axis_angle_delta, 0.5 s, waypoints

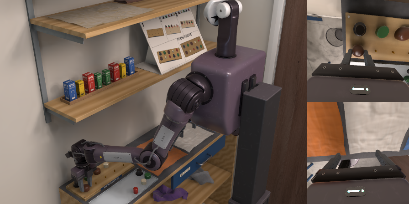R 392 -264 922, 0 0 -100, 0 -100 0, 110. L 525 355 864, 0 -1 -100, 0 -100 1, 36. Base. Camera -575 1154 1966, 58 -68 -45, -76 -64 -1

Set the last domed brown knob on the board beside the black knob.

right position: 0.0 -0.1 0.0
left position: 0.1 -0.2 -1.3; rotation: 0.50 -0.82 -0.29 0.2; gripper: 0.0
base: 0.0 0.0 0.0
